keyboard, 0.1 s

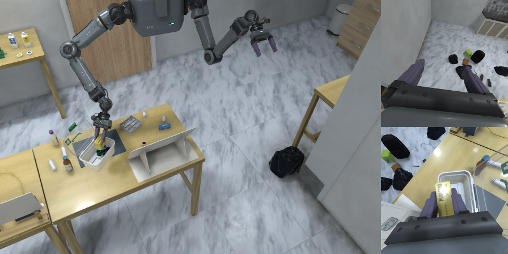R -487 1462 1208, -19 77 -61, -95 1 31, 35. L 443 984 1445, 38 50 -78, -90 0 -44, 94. Base. Camera 2465, 2 74 67, 100 -3 0

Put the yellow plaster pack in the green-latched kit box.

R> a13 f6 s11 e1 x4
